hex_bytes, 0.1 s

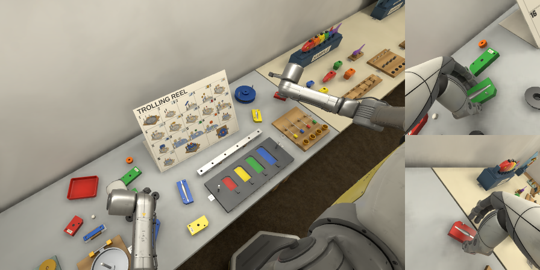R 412 906 926, -1 100 0, 46 0 89, 50, tips 13 18 134, 26 84 136, 6 84 135, -11 43 72. L -306 932 365, 0 100 0, 61 0 -79, 34, tips 14 -25 134, 25 -75 135, 7 -75 135, -11 -47 60. Base. Camera 952, 0 81 58, 100 1 0

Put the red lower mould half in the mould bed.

7FE7FF8068008008008598008008008008008008008008008008008008048047F2800800800D00800800800800800800800800800800800800800800800
